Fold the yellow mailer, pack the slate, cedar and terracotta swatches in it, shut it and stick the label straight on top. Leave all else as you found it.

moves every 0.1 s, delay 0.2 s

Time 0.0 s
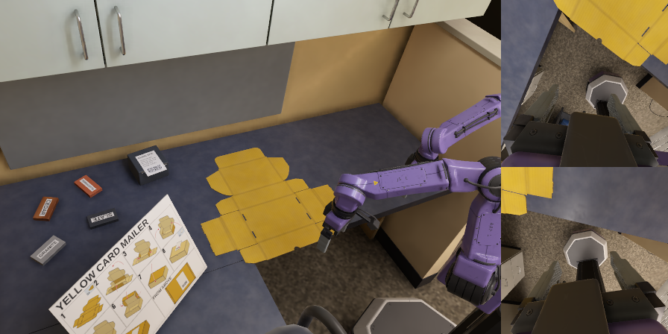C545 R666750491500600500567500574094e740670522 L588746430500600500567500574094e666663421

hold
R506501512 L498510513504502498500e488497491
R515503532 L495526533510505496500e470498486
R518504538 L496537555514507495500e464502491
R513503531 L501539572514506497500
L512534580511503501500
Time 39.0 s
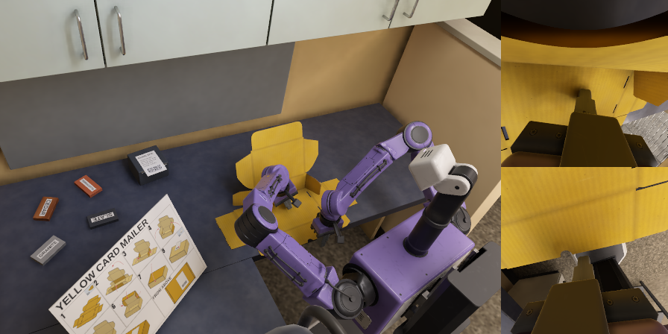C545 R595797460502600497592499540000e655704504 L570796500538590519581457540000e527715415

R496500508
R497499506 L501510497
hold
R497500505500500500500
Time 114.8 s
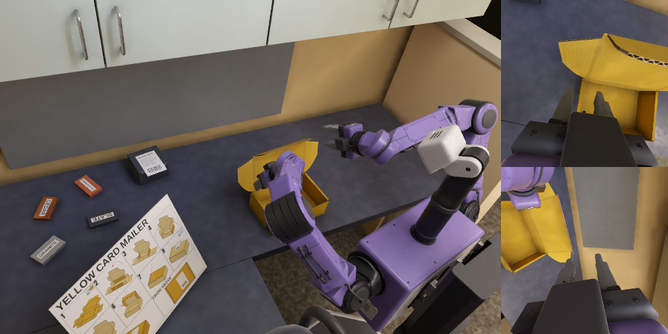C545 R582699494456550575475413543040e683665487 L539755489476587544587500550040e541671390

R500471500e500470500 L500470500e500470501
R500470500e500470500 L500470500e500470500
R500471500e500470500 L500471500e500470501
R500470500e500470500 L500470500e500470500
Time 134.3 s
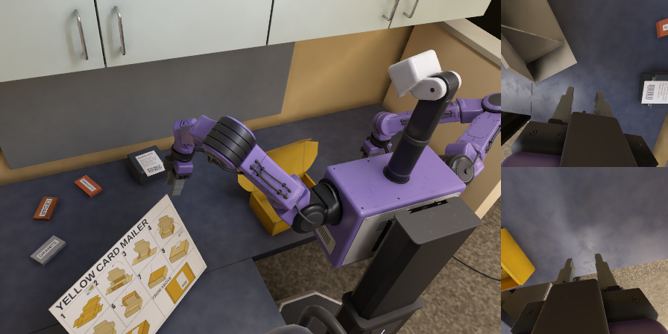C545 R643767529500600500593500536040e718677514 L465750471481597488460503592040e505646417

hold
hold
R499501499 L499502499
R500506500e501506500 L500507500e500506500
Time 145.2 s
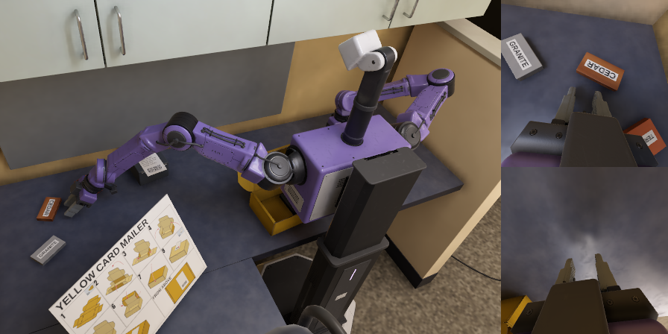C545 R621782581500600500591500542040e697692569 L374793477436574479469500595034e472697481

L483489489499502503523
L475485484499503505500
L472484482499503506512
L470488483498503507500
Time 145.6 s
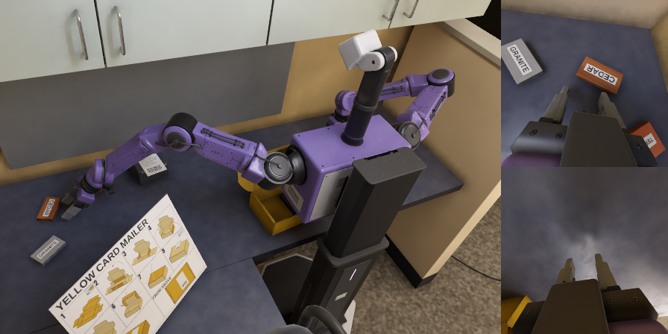C545 R621782581500600500591500542040e697692569 L372791476435573480471500596057e472697481

L468492484498503507512
L466497487497503508500
L464500487498503509513
L464502488498504510500
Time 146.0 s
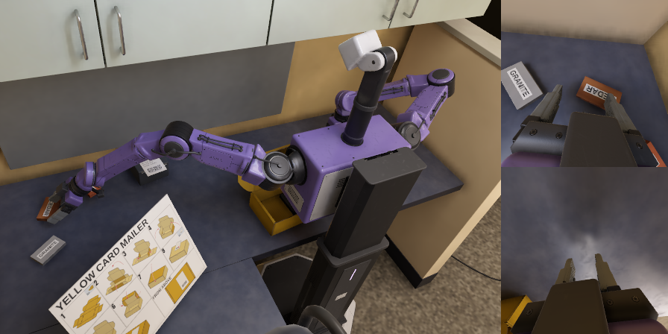C545 R621782581500600500591500542040e697692569 L363787471430569481474500596081e470701476

L465502488498504509500
L474501489498503507500
hold
hold
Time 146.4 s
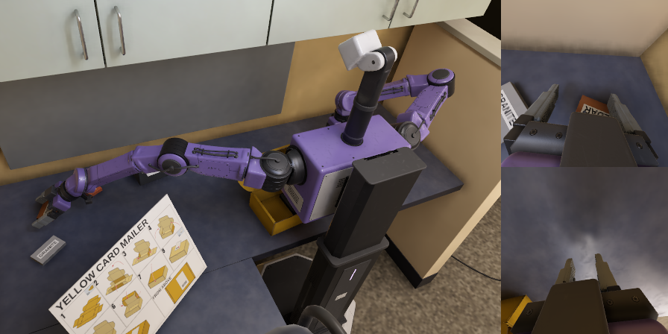C545 R621782581500600500591500542040e697692569 L352788468423562482477500597094e469714472

hold
hold
hold
L500505500
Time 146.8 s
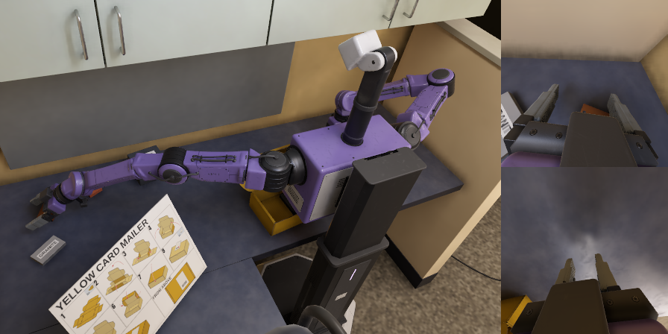C545 R621782581500600500591500542040e697692569 L349788466421559482478500598094e469721470

L500509500
L500512501
L500512500
L503509501
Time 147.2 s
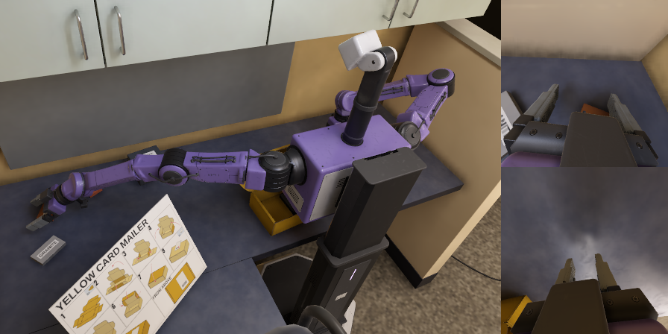C545 R621782581500600500591500542040e697692569 L349789466421559482478500598094e469723470

L506507501501500499500
L511505504501500497500
L514503505501500496490
L518503507501500495500
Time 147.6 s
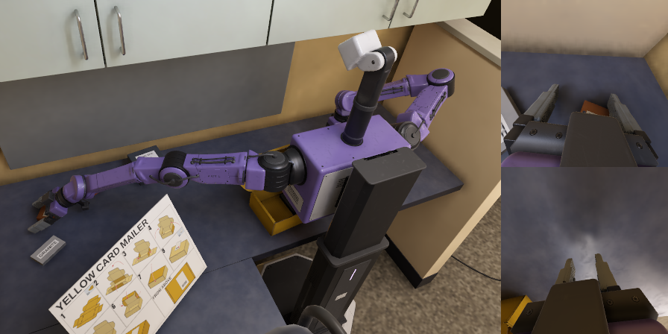C545 R621782581500600500591500542040e697692569 L350792467422560483478500598094e469725471

Re499500500 L520501508501500494490e499467504
L522501508501500494500e499467502
L523500507501499494492e500469501
L523500506502500494500e501471501
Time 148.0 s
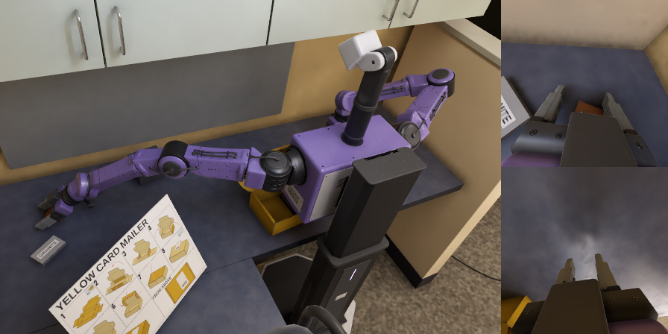C545 R621782581500600500591500542040e697692569 L354793469424563483478500598074e469717473

L522500504502500494500e502474502
L516500501501500495500
L510500500
hold
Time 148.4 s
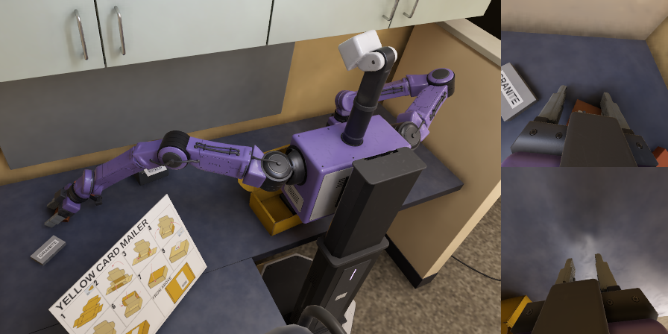C545 R621782581500600500591500542040e697692569 L361793470428568484478500598066e469708473

hold
hold
hold
L494501502500500499500
L487501504501500497500
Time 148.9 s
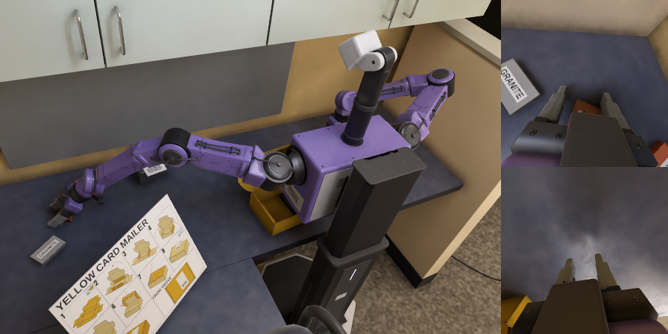C545 R621782581500600500591500542040e697692569 L363793470430570484478500598066e469705473

L482500505501500496500
L481499506501500495488
L487498510501500495500
L493498515502500496473
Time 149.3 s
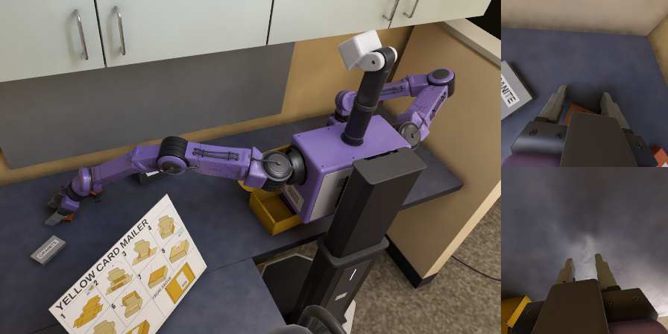C545 R621782581500600500591500542040e697692569 L360794472432572485478500598066e469710469

L500499518502500496500
L505500517502500496500
L511500512501500495500
L517501506501500495500
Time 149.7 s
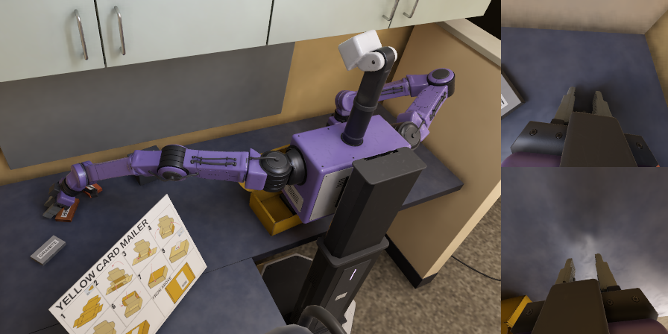C545 R621782581500600500591500542040e697692569 L358793476436575486478500598035e469718469

L524500502501499495500
L530500499502499494500
L536501498502499493500
L541501497502499491500e505464476
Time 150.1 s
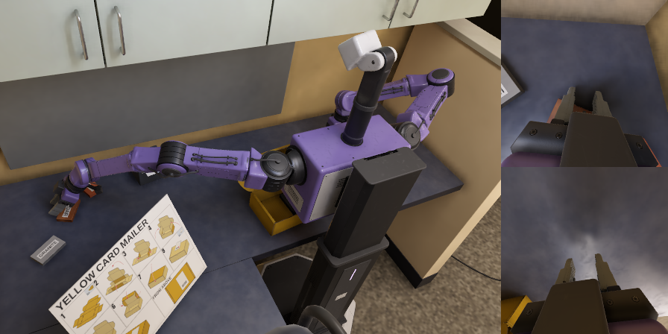C545 R621782581500600500591500542040e697692569 L363793478439578486478500598035e468713469

L546502497502499490500
L550502498503499489500
L553502499503499489500
L555502500503499489500
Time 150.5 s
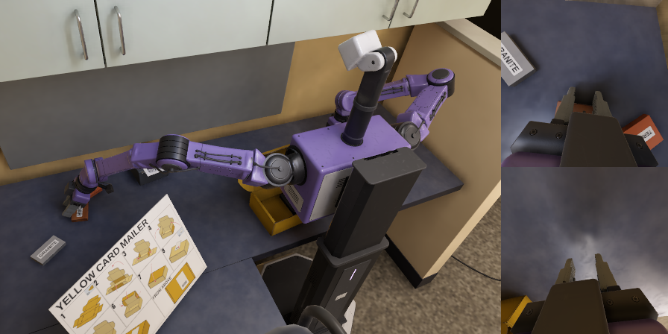C545 R621782581500600500591500542040e697692569 L375794478446583488477500597035e469702463

L555501500502499489500
L555501501502498489500e512469493
L555501502502498489500e512471497
L555501504503498490500e513471503
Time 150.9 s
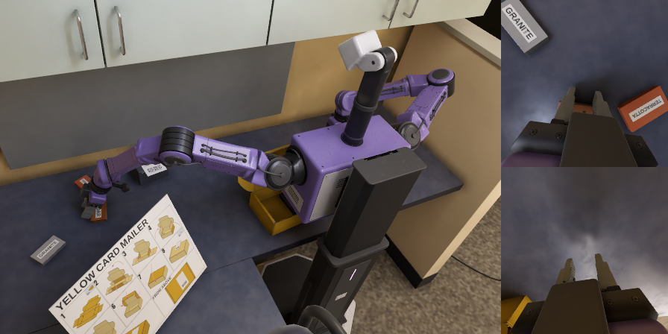C545 R621782581500600500591500542040e697692569 L391794478456589490477499597035e472691459

L555501504503499490500e513471507
L555501505503499490500e514472510
L554501505502499489500e513475510
L554501505502499489500e513477511
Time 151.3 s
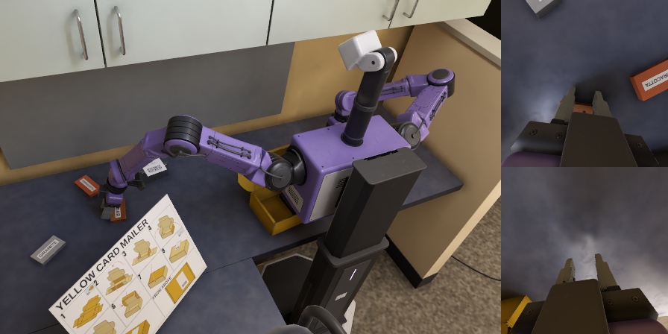C545 R621782581500600500591500542040e697692569 L407795478465593492475499597035e476681459

L554501505502499490500e514478509
L555501505502498492500e514479508
L555501505502499492500e514481506
L555501504502498493500e514482505
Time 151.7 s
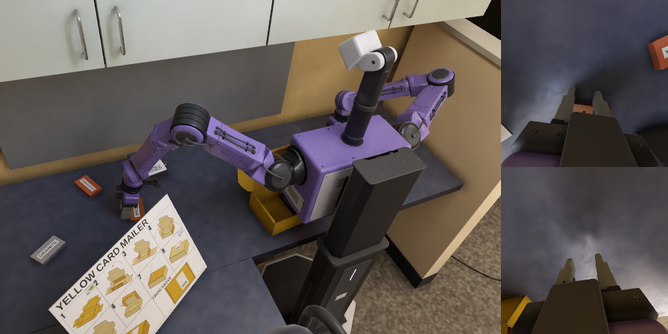C545 R621782581500600500591500542040e697692569 L423795480475597494474500597035e480674462

L554501504502499493500
L554501505502499493500
L554501505502499493500
L554501505502499493500
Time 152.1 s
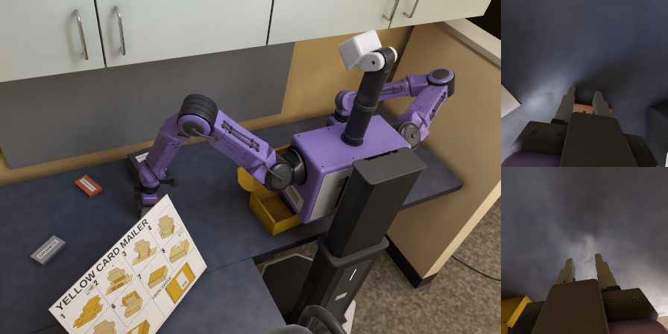C545 R621782581500600500591500542040e697692569 L440795481482598495473500596035e485668465

L551501504502499493500
L547501504502499493500
L539500503502499494500
L532500503
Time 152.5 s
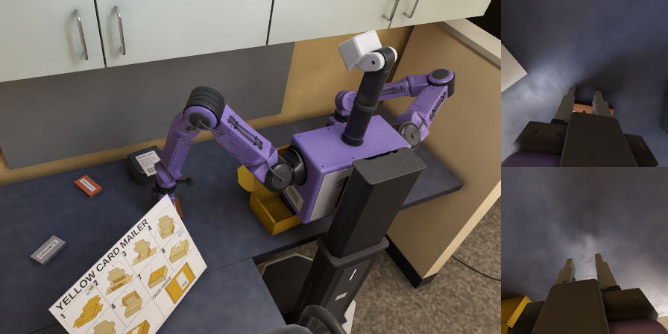C545 R621782581500600500591500542040e697692569 L456795482488599497472500596035e489663467

L521500502501500497500
hold
hold
hold
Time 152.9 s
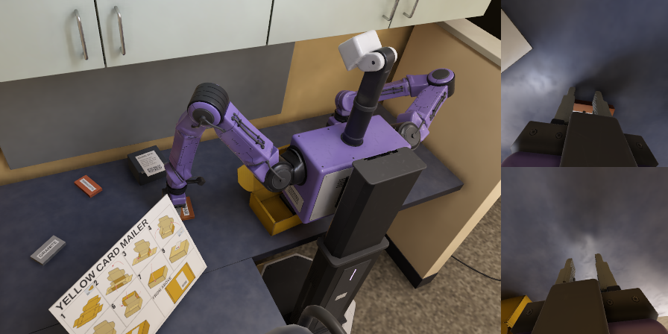C545 R621782581500600500591500542040e697692569 L465795483493600498471500596035e491661468

hold
L494493499500500500504
L487485499499500500510
L472472504493503500500e510491496
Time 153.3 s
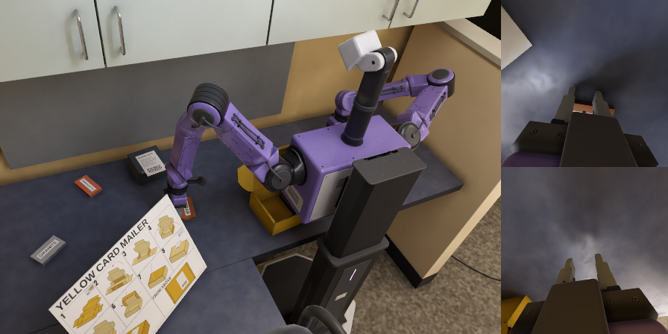C545 R621782581500600500591500542040e697692569 L466795483494600498471500596037e491661468

L460462510486508500505e511490515
L448457517483512499500e506495524
L441458521483515498505
L435463523486518498500
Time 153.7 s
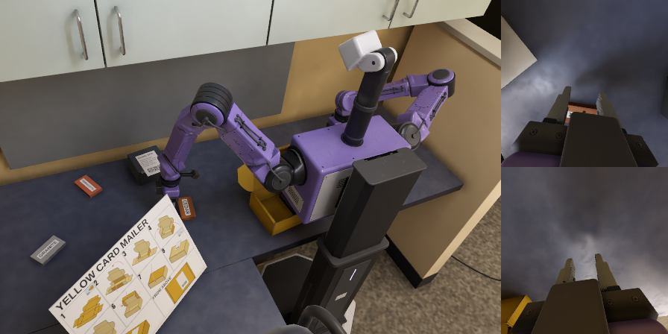C545 R621782580500600500591500542040e697692569 L458787484493599491475507597050e494659466

L430468521490519497504
L427474520493521498500
L424480520497522498505e470533496
L422486520500524499500e467539493
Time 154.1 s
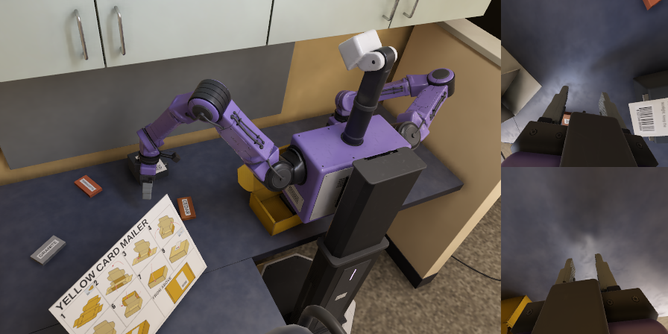C545 R621782581500600500591500542040e697692569 L438776491492597478493522597059e492661471

L421492520504526500506e466545491
L420500520507527502500e466551490
L421507520511529504505
L425516519515530506500
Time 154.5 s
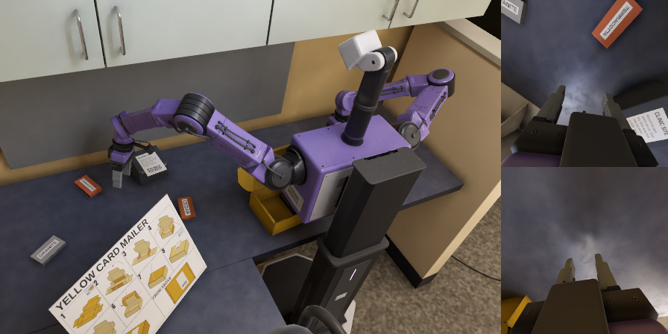C545 R621782581500600500591500542040e697692569 L415772498489597480518521596070e482672470

L429523518518530508504
L438530516521529511500
L447532514522527513500
L463525508517519511500
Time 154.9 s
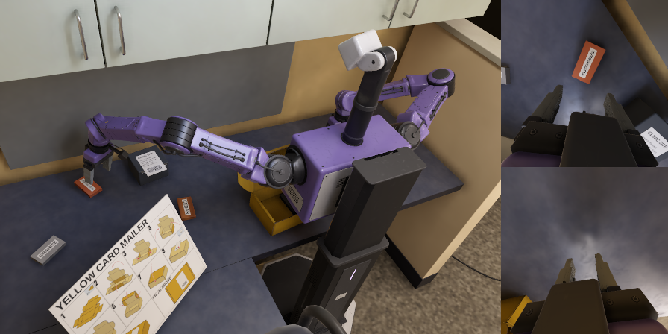C545 R621782581500600500591500542040e697692569 L393776505482598500547509588079e473689468

L478514504511511508500
hold
hold
hold
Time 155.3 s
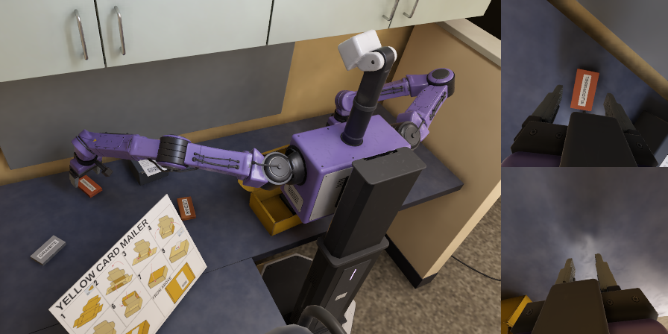C545 R621782581500600500591500542040e697692569 L382783508476595519562500578079e469704466

hold
L500510501
L500519502
L500527502
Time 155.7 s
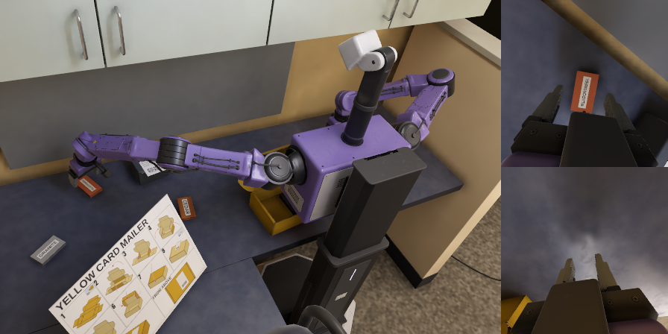C545 R621782581500600500591500542040e697692569 L382784508474594522563500577079e469704465

L500530503500501500494
L500526502
L500519501500500501469
L500511500
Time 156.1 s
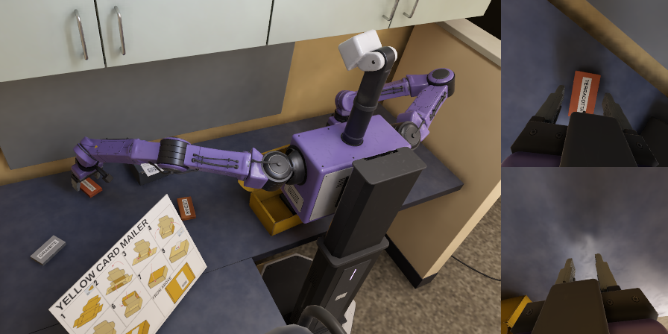C545 R621782581500600500591500542040e697692569 L382791509475594522564500577073e469708468

hold
hold
L500504500
L500496500
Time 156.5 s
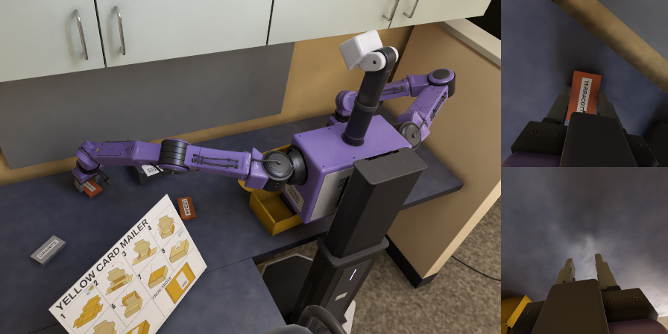C545 R622782581500600500591500542040e697692569 L382794509474594522564500577051e469711470

L500486500
L500476500
L502467500
L512459504500499500500e504472477
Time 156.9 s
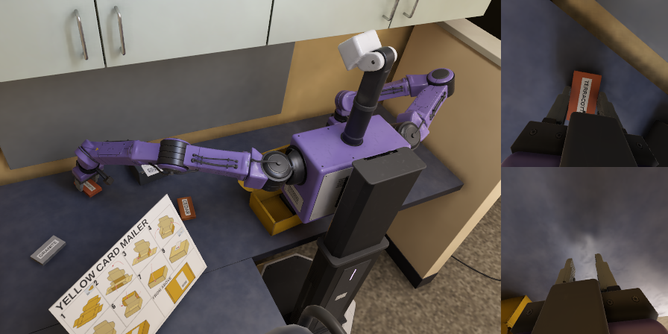C545 R621782581500600500591500542040e697692569 L381792509474594522564500577051e469710469

L524455510500497499500
L536450517500496499500
L547447522500494499500
L556445525500494500500
